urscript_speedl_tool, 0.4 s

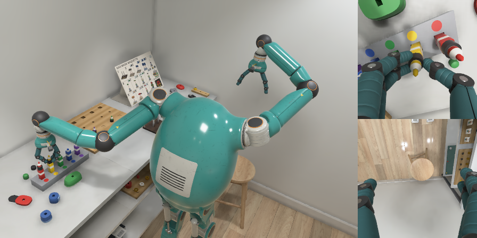R 444 663 1380, 0 100 0, -85 0 52, 126, tips 0 -75 146, 12 74 147, -12 74 147. L -532 1003 1093, 1 100 1, -82 1 -58, 14, tips 0 16 145, 12 -15 146, -12 -15 146. Base. Camera 1896, 5 55 84, 100 -9 0

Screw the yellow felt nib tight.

speedl(in_tool([0.000, 0.000, 0.000, 0.00, 0.00, 0.00]), a=5) # right
rq_move(0) # right
set_thumb([0.000, 0.000, 0.000]) # right
set_index([0.000, 0.000, 0.000]) # right
set_middle([0.000, 0.000, 0.000]) # right
speedl(in_tool([-0.005, -0.001, 0.001, 0.01, 0.00, 2.20]), a=5) # left
rq_move(255) # left
set_thumb([0.000, 0.000, 0.000]) # left
set_index([0.000, 0.000, 0.000]) # left
set_middle([0.000, 0.000, 0.000]) # left
set_base([0.000, 0.000, 0.000])
